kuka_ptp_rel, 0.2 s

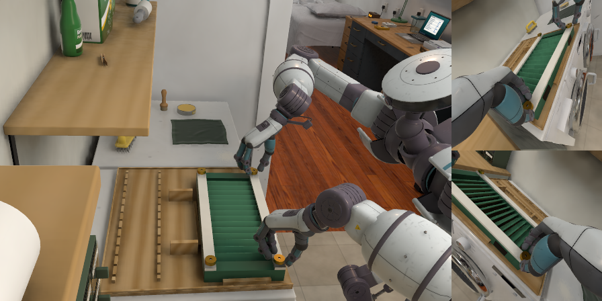R joints 146 66 -97 143 67 -73 66, 571 -166 83, 4 -1 -100, 97 26 4, 27, tips 21 34 153, 33 82 154, 8 81 154. L joints 131 80 -82 134 89 -60 15, 582 247 82, 2 -2 -100, -75 66 -3, 28, tips 23 -33 153, 34 -81 154, 9 -83 155. Torso joints 266. Base. Camera 873 1059 825, -14 -87 -48, -99 12 7

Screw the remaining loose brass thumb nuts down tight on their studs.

R: PTP_REL {A1 0.79, A2 3.11, A3 -1.82, A4 -3.00, A5 8.46, A6 10.73, A7 -21.39}
R: GRIP(29.6)
R: SET_index({index_x -0.1, index_y 1.5, index_z 0.9})
R: SET_middle({middle_x 1.0, middle_y 1.2, middle_z 1.0})
L: PTP_REL {A1 2.24, A2 -1.02, A3 -1.96, A4 3.88, A5 -11.54, A6 -5.59, A7 21.85}
L: GRIP(28.7)
L: SET_thumb({thumb_x -1.2, thumb_y -0.1, thumb_z 0.0})
L: SET_index({index_x 0.0, index_y -0.6, index_z 1.0})
